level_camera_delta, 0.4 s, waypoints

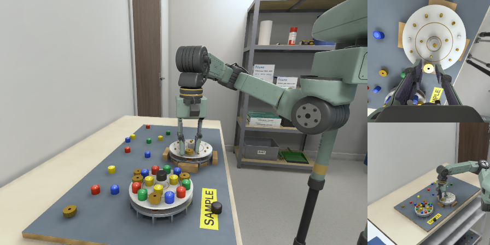R 22 231 533, 0 100 0, 100 0 9, 31. Base. Camera 315, 1 28 96, 100 -2 0

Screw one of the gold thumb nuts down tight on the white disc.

R500500500500392500500 B500500500
